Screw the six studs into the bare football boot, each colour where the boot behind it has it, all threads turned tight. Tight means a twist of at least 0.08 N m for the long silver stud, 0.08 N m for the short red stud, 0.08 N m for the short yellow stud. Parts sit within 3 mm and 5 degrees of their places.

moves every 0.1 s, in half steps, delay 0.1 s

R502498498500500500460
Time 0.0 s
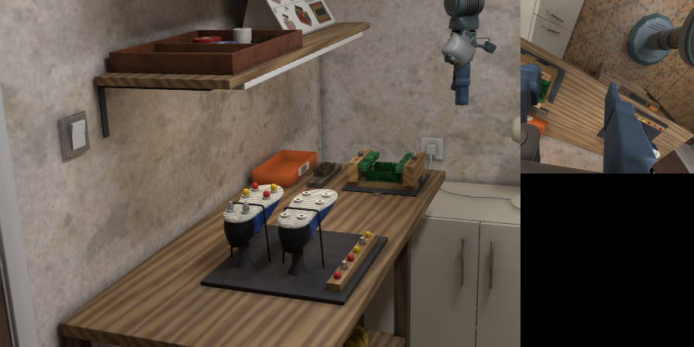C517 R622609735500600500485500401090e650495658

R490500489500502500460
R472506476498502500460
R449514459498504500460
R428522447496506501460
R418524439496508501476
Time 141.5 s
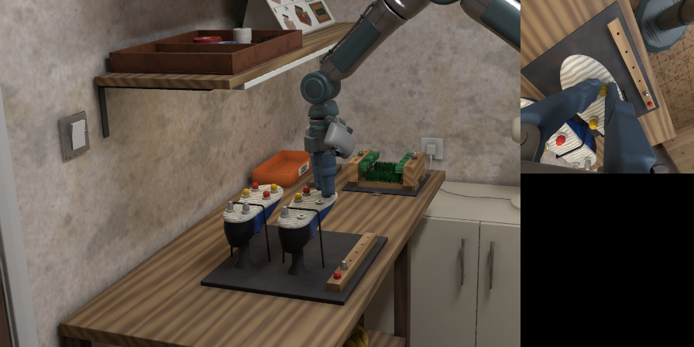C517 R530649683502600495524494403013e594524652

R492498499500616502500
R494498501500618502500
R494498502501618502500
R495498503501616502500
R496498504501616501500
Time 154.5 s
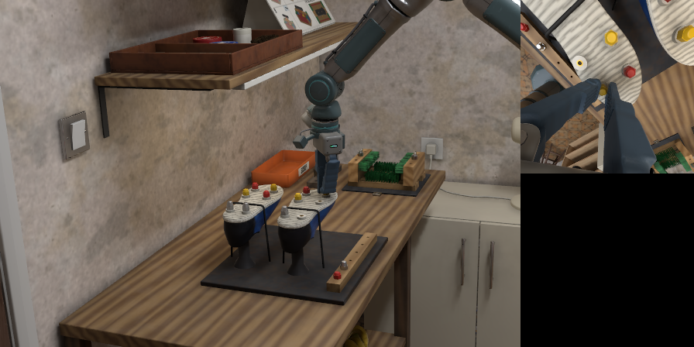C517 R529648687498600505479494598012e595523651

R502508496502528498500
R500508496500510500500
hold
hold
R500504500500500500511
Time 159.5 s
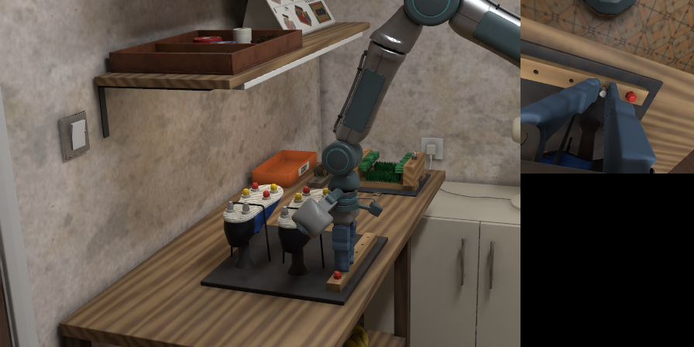C517 R535680643497600494461494408013e582533635

hold
R502496499500500500497
R502486499500500500497
R502456499500500500497
R502416499500500500497
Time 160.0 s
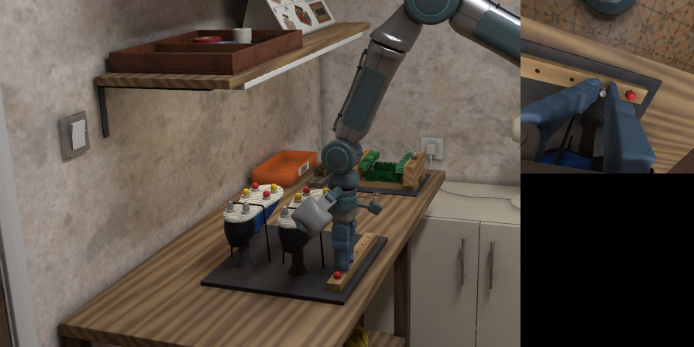C517 R535678643497600494461494408013e582532635

R504404500500478500497
R506420499500438500497
R506440498500406500497
R506448499500394498497
R506450502500390498497
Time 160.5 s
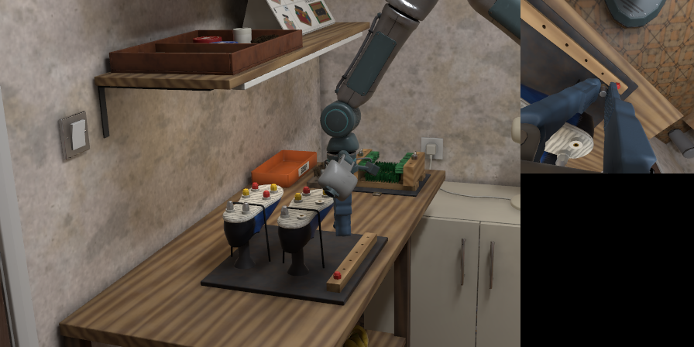C517 R536657643500600494512494401013e592519633

R506450503500388498497
R502450505501390498497
R498450506500390500497
R487454510500390500497
R477464512502390499497
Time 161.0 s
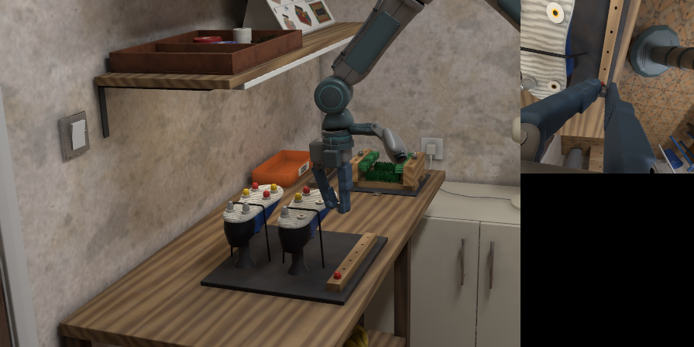C517 R535644645505600497592495462013e597513631

R464476513501390497497
R455488514500390498497
R453498514500390500497
R452504513499390502497
R456506510502400501497
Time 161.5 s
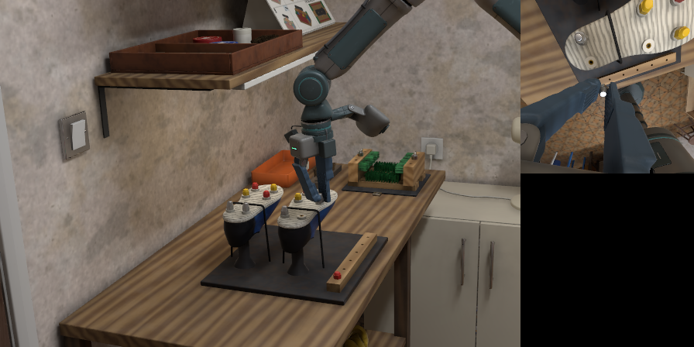C517 R524640649505600503579494561013e594516630

R461506509502418501497
R475504505501444502497
R492500502501476502506
hold
hold
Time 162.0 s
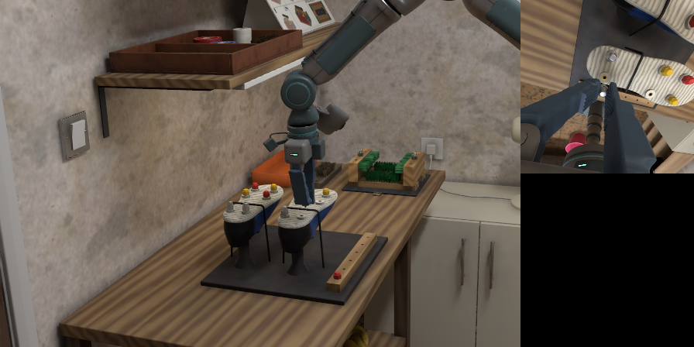C517 R517642650502600506537494593013e589521630

hold
hold
hold
R503498501
hold
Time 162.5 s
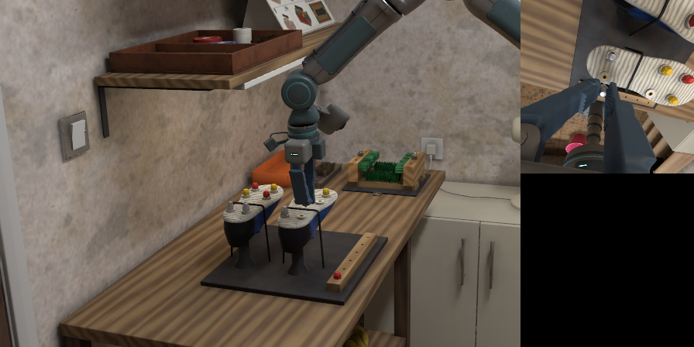C517 R517642650502600506537494593013e590520630

hold
hold
R493508503504500498500
R484520508507500497500
R487520506
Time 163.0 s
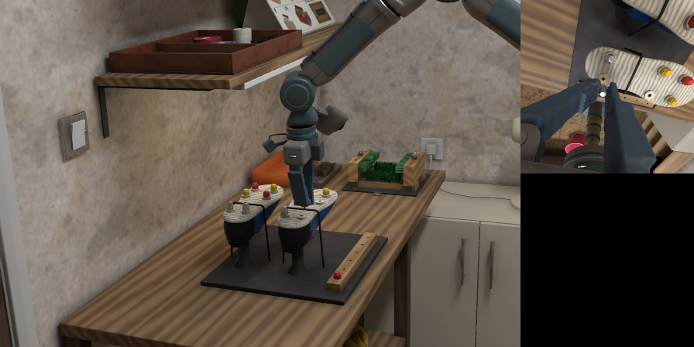C517 R515644651503600508537492593013e589522631

R498514501503500501500
R504506500
R504506498
R500506500
R500506500
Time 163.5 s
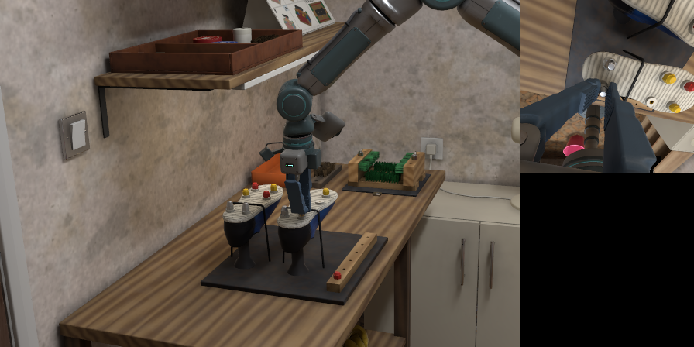C517 R514647651503599510537490592013e586525630

hold
hold
R505502497500548500500
R507502496500598500500
R508502494500618500500
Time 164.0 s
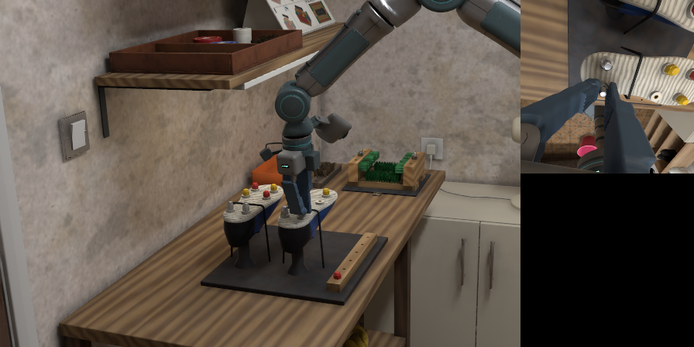C517 R515648651506599509558490581013e585526630

R507502493500618500500
R505502491500618500500
R503502490500620500500
R503502492500620500500
R501502492500618500500
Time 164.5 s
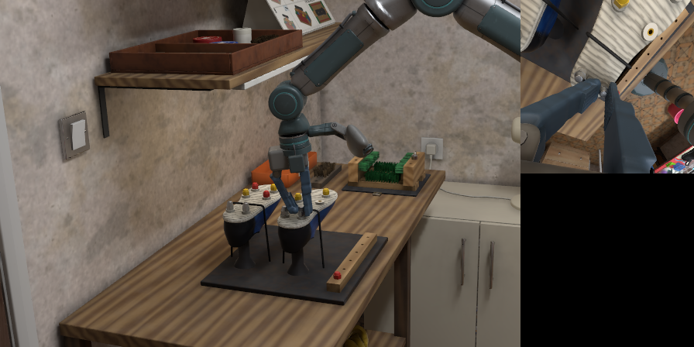C517 R515648649510599499598490482013e584528633

R499502492500618500500
R497502492498618501500
R497502494499618501500
R496502495500618500500
R494502498500620500500
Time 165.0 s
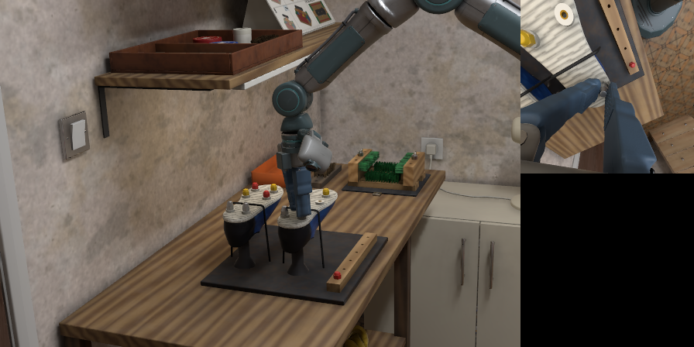C517 R514648648503599490528489405013e585527635

R494502499500620500500
R494502501500618502500
R494502502503618501500
R496502505502618499500
R497502506500618500500
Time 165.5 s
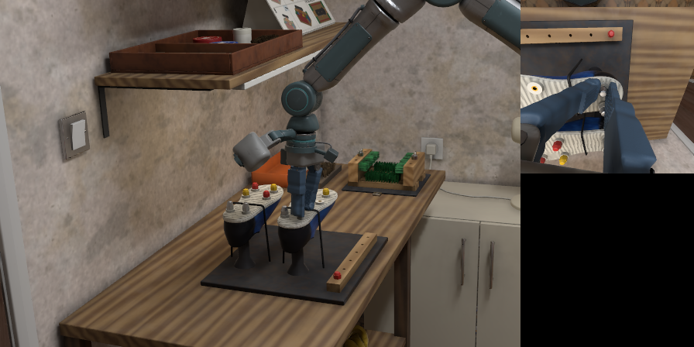C517 R512648648493599493426490433013e588524635

R499502506502618501500
R500502506502618501500
R503502506502618502500
R505502505502620502500
R506502506500620500500
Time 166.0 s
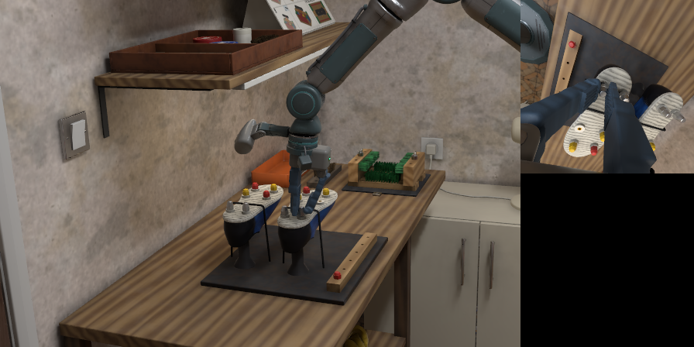C517 R512648651490599504408489537013e588522632

R508502505500618500500
R509502503500618500500
R508502502500610500500
R506502500501570498500
hold
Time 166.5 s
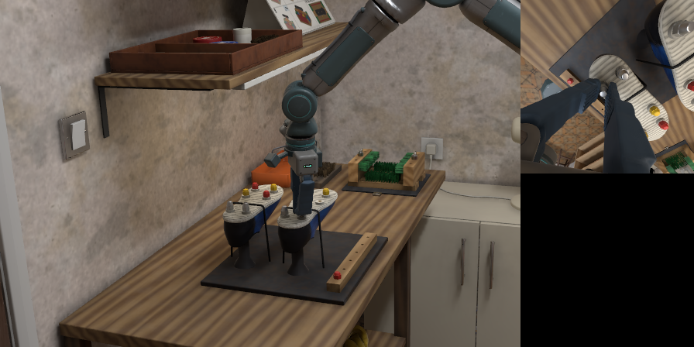C517 R513648652498599510486490598013e587524630

R502502500500504500500
hold
hold
R502500500496500500510
R500498500492498500500
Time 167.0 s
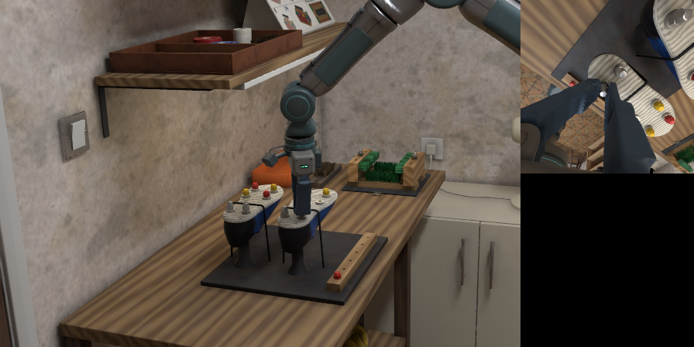C517 R513648652499600510490490599013e586524630

R498494502494484500500
R498490504498464500500
R498486500500434500500
R497484495500408500500
R494488494500396500500
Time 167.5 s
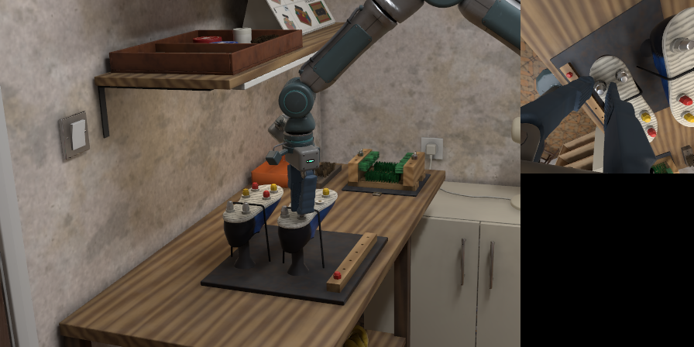C517 R512646652497600506454494589023e587524632

R493494492499394502500
R495498490499394501500
R498498491498394501500
R501498488498396501500
R504498489500396500500
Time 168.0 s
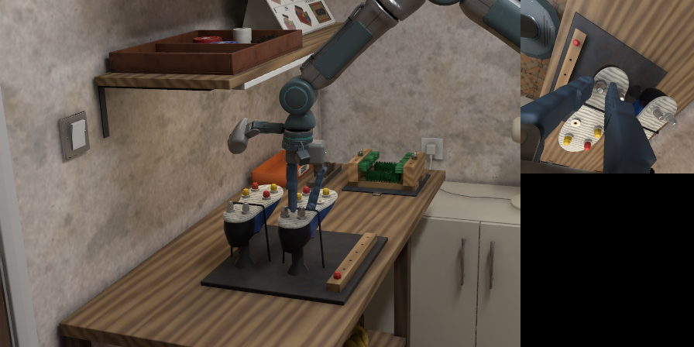C517 R510645650494600501401494509023e588523632

R506498490500394500500
R506496489498394500500
R507496492498394499500
R509498494498394499500
R511504494499394499500
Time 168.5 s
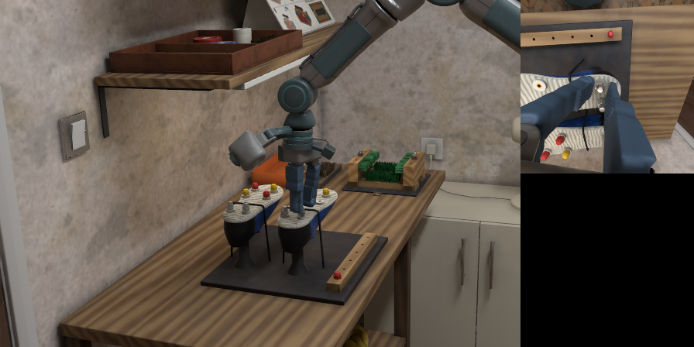C517 R512645647496600496440494421023e588523633

R512508497498398501500
R511512500498420501500
R509512504500446500500
R504508504500472498500
hold
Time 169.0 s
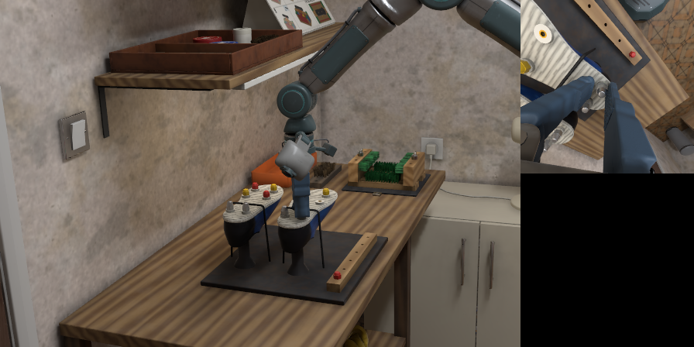C517 R514648647500600494509494401023e586525634

hold
R502498500500508502487
R500498500500516502500
R498498500500538500500
R498498500500564500500
